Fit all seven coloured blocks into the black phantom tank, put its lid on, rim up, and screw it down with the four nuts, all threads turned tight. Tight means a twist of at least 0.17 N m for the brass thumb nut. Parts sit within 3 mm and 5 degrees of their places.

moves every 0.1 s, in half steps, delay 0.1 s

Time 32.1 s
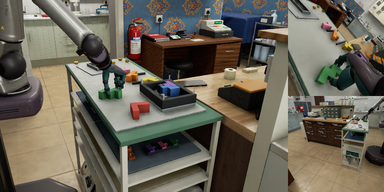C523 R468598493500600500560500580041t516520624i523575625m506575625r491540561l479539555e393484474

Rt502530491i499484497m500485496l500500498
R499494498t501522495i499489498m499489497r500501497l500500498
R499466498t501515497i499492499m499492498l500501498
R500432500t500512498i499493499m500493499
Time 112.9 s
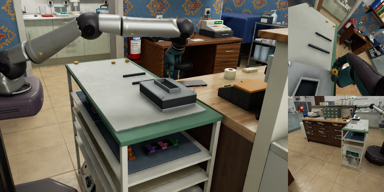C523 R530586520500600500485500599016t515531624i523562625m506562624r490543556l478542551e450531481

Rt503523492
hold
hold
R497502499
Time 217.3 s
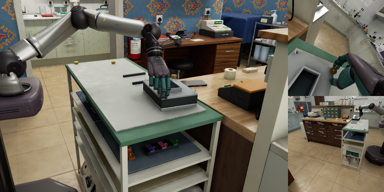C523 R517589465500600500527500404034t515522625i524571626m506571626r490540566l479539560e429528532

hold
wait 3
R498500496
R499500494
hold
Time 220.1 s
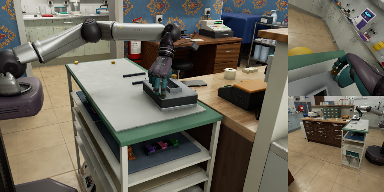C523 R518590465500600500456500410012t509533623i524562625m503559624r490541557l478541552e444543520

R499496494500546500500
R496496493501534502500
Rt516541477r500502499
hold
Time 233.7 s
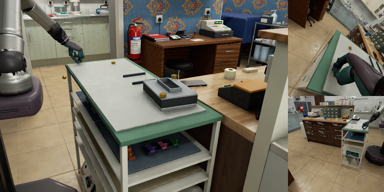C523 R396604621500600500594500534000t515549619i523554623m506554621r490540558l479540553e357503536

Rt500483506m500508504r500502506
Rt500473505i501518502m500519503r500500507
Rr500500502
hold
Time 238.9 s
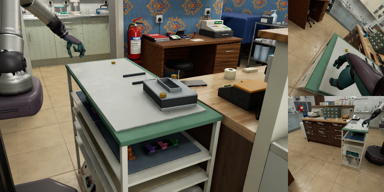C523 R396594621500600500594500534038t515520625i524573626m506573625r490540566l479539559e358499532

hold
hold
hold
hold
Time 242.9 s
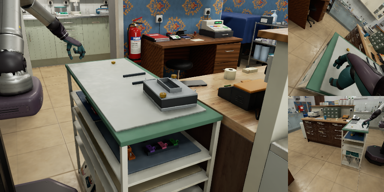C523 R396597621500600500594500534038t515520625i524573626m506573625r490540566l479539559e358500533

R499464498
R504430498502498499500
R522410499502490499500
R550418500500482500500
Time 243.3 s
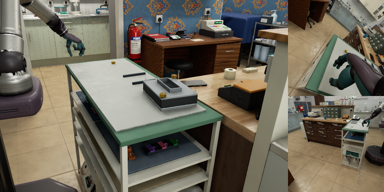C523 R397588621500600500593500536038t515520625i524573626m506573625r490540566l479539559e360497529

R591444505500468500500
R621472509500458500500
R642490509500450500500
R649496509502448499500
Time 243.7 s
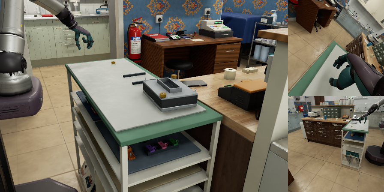C523 R415581623500600499583500556038t515520625i524573626m506573625r490540566l479539559e371494526

R651496509502446499500
R651498509502448499500
R639506508502452499500
R619520505502458499500
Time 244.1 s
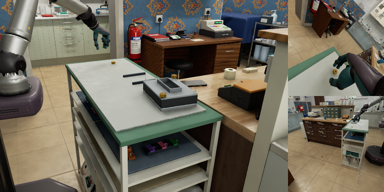C523 R441581625500600499561501579038t515520625i524573626m506573625r490540566l479539559e393497526

R580540504502470499500
R544558501503482501500
R516568500
R505566497502498499500
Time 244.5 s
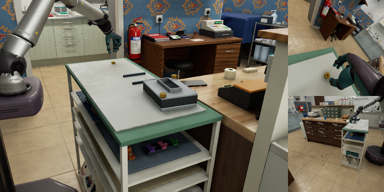C523 R452590626500600500549500587038t515520625i524573626m506574625r490540566l479539559e405503527

R501546497
hold
hold
hold
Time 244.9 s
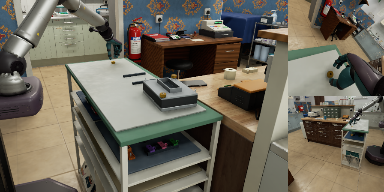C523 R453596626501600500549499587038t515520625i524573626m506574625r490540566l479539559e406505529

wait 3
R498512496501500502500
R498528496
R498540496
R498538496
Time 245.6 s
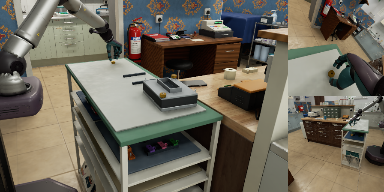C523 R453600625500600500549500587038t515520625i524573626m506574625r490540566l479539559e407506530

R498524496
R498510496
hold
Rt500507500i500493500m500494500
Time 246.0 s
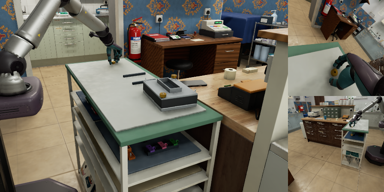C523 R452603625500600500549500587038t515520625i524573626m506573625r490540566l479539559e408507531

Rt500512500i500488500m500488500
Rt500505499i500497499m500498499
Rt501520494i499490497m500491497r500500498l500500499
Rt500505498i499496499m500497499r500500499l500499500
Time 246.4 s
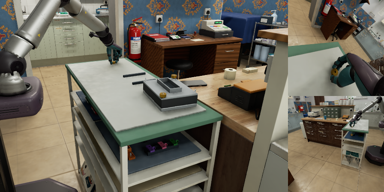C523 R452604625500600500549500587020t515530624i524565625m506566624r490540566l479539559e408507531

Rt502519494i498487497m500489497r500500498l500500498
Rt503531487i497481494m499482493r500500497l501500497
Rt505538481i497480492m499481491
Rt505539480i497481492m499481491r500500497l501501497
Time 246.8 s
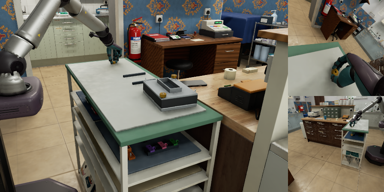C523 R452604625500600500549500587015t516532624i523561625m506564624r490540563l479539556e408507531

Ri497481492m499480491r500500497
Rt504537481l500500498
Rt504534483i498482493m501481491r500500497l500500498
Rt502531486i498484494m503483492l500500498
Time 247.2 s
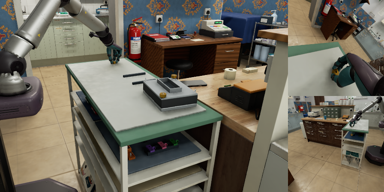C523 R452604625500600500549500587014t517533623i523561625m503563625r490540560l479540554e408507531

Rt501528488i498486495m502485493r500501497l500501498
R499498498t500525490i498488496m500486494
Rt500517494i499491497m500490496
Rt500506498i500497499m501497499r500500501
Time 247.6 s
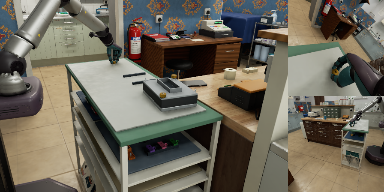C523 R452603625500600500549500587015t516532624i524561625m506564625r491541557l479541552e408507531

Rt501500500i500501500m500501500r500499501l500499501
Rt501498500i499504500m500503500
Rt501496500i499505500m500505500
Rt499489500i500512500m500511500r500500502l500500502
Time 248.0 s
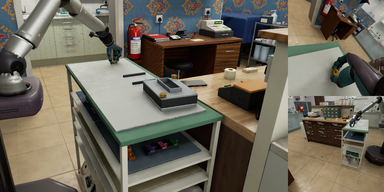C523 R452604625500600500549500587022t517529624i523564625m506567625r491540558l478540553e408507531

Ri500510500m500508500r499501505
Rt499494500i500506500m500503500l501499505
R499494498r500500504
R499478498r500499503l500500504
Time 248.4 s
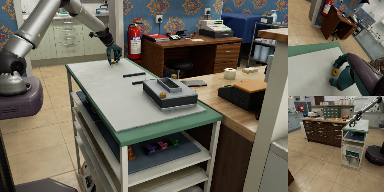C523 R452604625500600500549500587039t516520624i523574625m506574625r490541563l479539557e408507531

R499460498r500500502l500500502
R498448496r500500502
R498448496
R498464496
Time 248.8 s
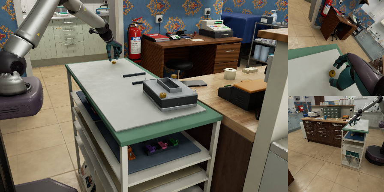C523 R452596625500600500549500587038t516520624i523573625m506573625r490540566l479539559e407504528

R499480498
hold
hold
hold
R503518496
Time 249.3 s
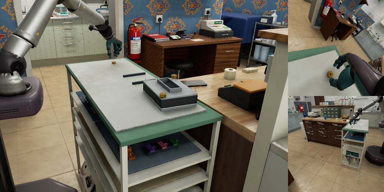C523 R452594625500600500549500587038t516520624i523573625m506573625r490540566l479539559e406504528

R505536497500502500500
R505550497
R502548499
R498534496
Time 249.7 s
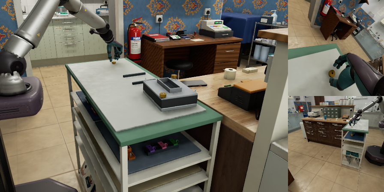C523 R453602625500600500550500586038t516520624i523573625m506573625r490540566l479539559e408507530

hold
hold
Rt499505500i500495500m500495500
Rt499511500i500489500m500488500
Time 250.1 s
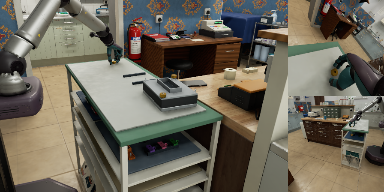C523 R453604625500600500550500586036t516521624i523572625m506572625r490540566l479539559e408507531

Ri500489500
Rt500502500i500499500m500499500
Rt502516495i499494498m500494497r500500498l500500499
Rt504532487i498486495m500486493r500500497l501500497
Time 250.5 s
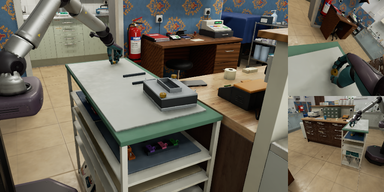C523 R453604625500600500550500587020t515530624i523565625m506564625r490540566l479539559e408507531

Rt505541479i497479492m499479490
Rt505537480i497478491r500500497l501501497
Rt504538480i497476491m499478489r500500497l501500497
Ri498476490l500500498
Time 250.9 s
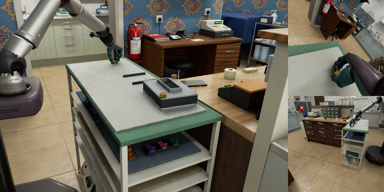C523 R453604625500600500550500586015t517533623i524564625m507562624r490540561l479539555e408507531

Rr500500497l500500498
Rt502537481i495480492m497481491l500501498
R501492497t502532485i494485494m496484492r500501497l500501498
R501462497t503525490i495489496m496487494l500501498
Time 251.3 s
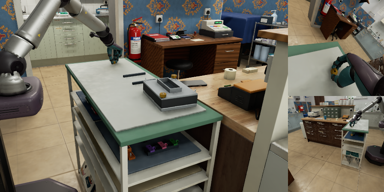C523 R453604625500600500550500587016t514532623i524563625m508563625r490540559l479540553e408507531

R501426497t504522492i498489497m498488495
R501396493500498500500t503521492r499501499l500501499
R504388482500494500500i498488496m499488495r499501499
R519406448500482500500t502524490i498486495m499487494l500501499
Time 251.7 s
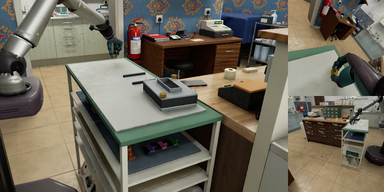C523 R454589624500600500549500587016t516532623i524563625m506563625r490541557l478541551e406502525

R538432411500468500500t503527488i497485494m499485493r500501499
R553464377500456500500t503531486i497483493m500483492
R558484361500450500500t503533485i497482493r500501499
R560494355500448500500t503534483i497481492m499482491
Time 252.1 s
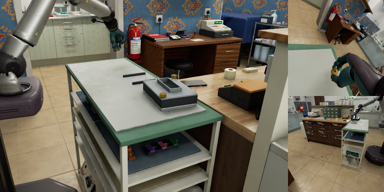C523 R462580606501600500528500596016t516532623i524563625m507563625r490542556l478542551e415498507

R559496354500446500500t504534484i497482493
R559498354499446503500t503533485i496483494m498483492r500501500
R561498353499446503500t503531485m500484492
R561500353501446502500
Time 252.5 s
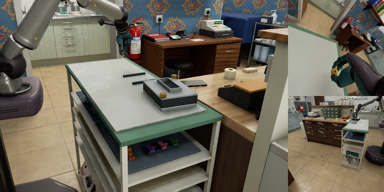C523 R472580581501600500496500600015t516532623i523563625m505562625r490543556l478542550e426500487

R561500353501446502500t503529487i498484494m500485493
R561500353501446502500m500486494
R563500353498446501500t502528488
R562500352498446501500t502527488i497485494
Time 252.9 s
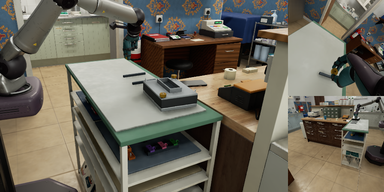C523 R483580556501600500465500594016t516532623i524563625m506563625r490543556l478542550e433507473

R561500353498448501500
R561502353499448503500t502526490i497486495m499486494
R561502353499446503500t502526489
R560502355498446501500t502527489i498485495
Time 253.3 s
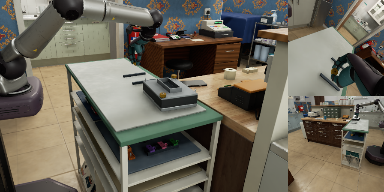C523 R493580531500600501437500578016t516532623i524563625m507562625r490543556l478542550e439515466

R558504361498450501500
R545518386498460501500
R531532419498470501500
R514528456
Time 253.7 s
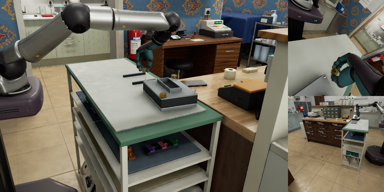C523 R502582510500600501419500559016t516532623i525563625m506562625r490543556l478542550e445525464

R506516481
Rt502526490i497486495m499487494
hold
hold
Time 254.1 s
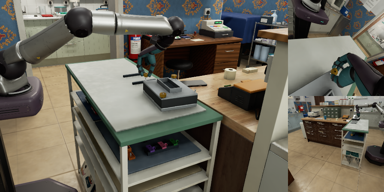C523 R503584508500600500418500557016t516532624i525563625m506562625r490543556l478542550e446526464

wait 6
R498498501
hold
hold
R495500503
R496504505
R496506505
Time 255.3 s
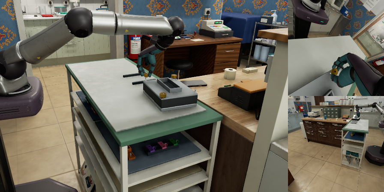C523 R503584508500600500418500557016t516532624i524563625m506562625r490543556l478542550e446526464

R496510502
R497512499
R497510499
R497506499
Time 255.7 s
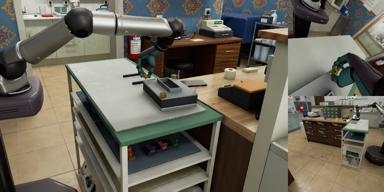C523 R503586509500600500418500557016t516532624i524563625m506562625r490543556l478542550e446527464

hold
hold
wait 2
R498502501t501525490
R498506501
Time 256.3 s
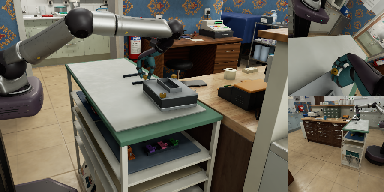C523 R503587509500600500418500557016t516532624i524563625m506562625r490543556l478542550e446527464

R497508499
R497508499500504500500
R497506499500532500500t502526489
R497502499500566500500
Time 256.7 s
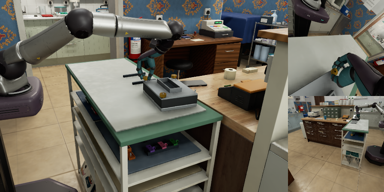C523 R503589508500600500419500558016t515532624i524562625m506562625r490543556l478542550e446526463

R497500499500596500500
R497500499500614500500t502527488i497485494m500487494
R497500499502622499500
R497500499501624497500
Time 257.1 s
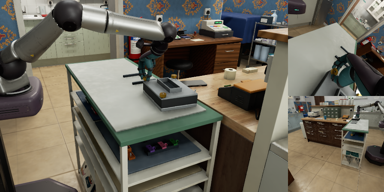C523 R503589508500600499463500593016t515531624i524562625m506562624r490543556l478542550e434514453

R497498499501624497500t504531487m499486494
R497498499501624497500t505533485i497485494m499485493
R497500499502626499500t505534485i497484494
R497500499502622499500t505533485
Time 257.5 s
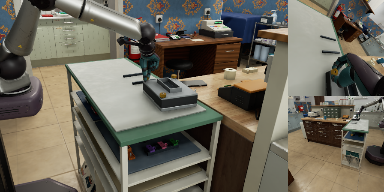C523 R502589508500600500537501593015t514531623i524561624m506562624r490543556l478542550e418499456

R497500499499610498500
R496500500499596498500t505532486i496485494
R496498500499584498500t505531487m499486494
R496498500499578498500e461478604
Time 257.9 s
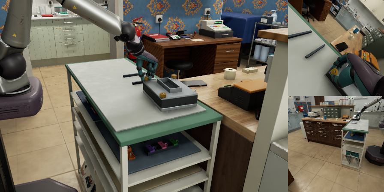C523 R502589508499600500586500550015t514532623i524562624m506562624r490543556l478542550e408489474

R497498499499574498500e467488598
R498498501499574498500e476494593
R498498501498574501500
R498498501498578501500e488508594
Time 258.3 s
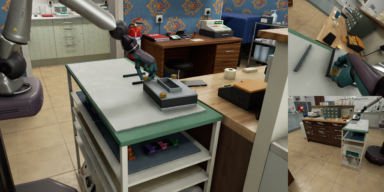C523 R502589509500600501600500507016t515532623i524562625m506563625r490543556l478542550e403487490

R498498501497580499500
R498498501497590499500
R498498501496604500500
R498498501496616502500t504529487m500485493
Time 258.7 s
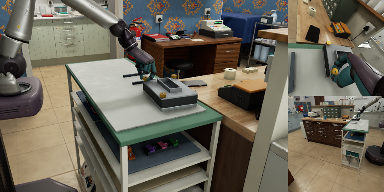C523 R502589509500600502590501457016t515532623i524563625m506562625r490543556l478542550e402491506

R498498501496624502500
R500498500498624501500
R501498502498624501500
R501498502500624500500e584582545
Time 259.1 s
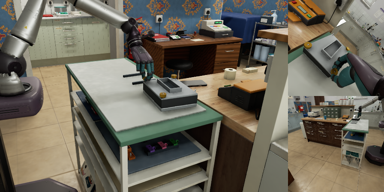C523 R502589509500600501537500407016t516532624i524563625m507562625r490543556l478542550e411502521

R500498500500624500500
R500496500500618500500
R500496500501606502500
R500496500501578502500
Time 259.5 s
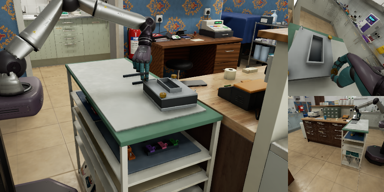C523 R502589509501600500465500406016t516532623i524563625m507562625r490543556l478542550e426516524

hold
R498498501501496502500t501515495i499492497m499493497
R497496499502454499500t501500500i500500501m500499500
R497496499502418499500t500498500i500502500m500502500
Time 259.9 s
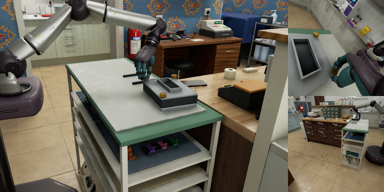C523 R502589509500600500447500415016t516532624i524563625m506563625r490543556l478542550e428518523

R497496499500394500500t499496500i500503500m501504500
R499496498498380501500t498493500i500505499m500506500r500499502l500499501
R499496498497374499500i500506500m500506500r500500504l501498505
R498496496499372498500r500499504l500499504
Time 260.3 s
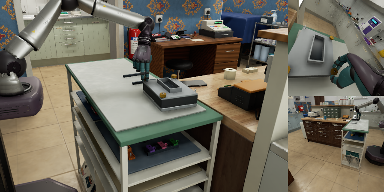C523 R502588509500600500505500400027t516526624i524568625m507568625r490543557l478541551e414505522

R496498497500372500500i499500500m500501500r500497504l501498504
R496498497500372500500i500498500r500497504l500499504
R497500499499374498500i500498500r500499504l501499504
R496498497499380498500r500501503
